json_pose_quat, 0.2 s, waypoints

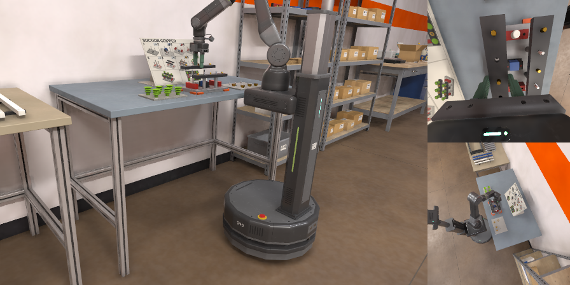R 451 199 984, 0 0 -100, -100 2 0, 40. Base. Camera -880 1415 1153, 66 -68 -33, -70 -71 5
{"arm": {"position": [0.451, 0.199, 0.984], "rotation": [0.001, 0.701, -0.713, 0.001], "gripper": 0.040}, "base": [0.000, 0.000, 0.000]}

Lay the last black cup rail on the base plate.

{"arm": {"position": [0.451, 0.200, 0.979], "gripper": 0.030}}
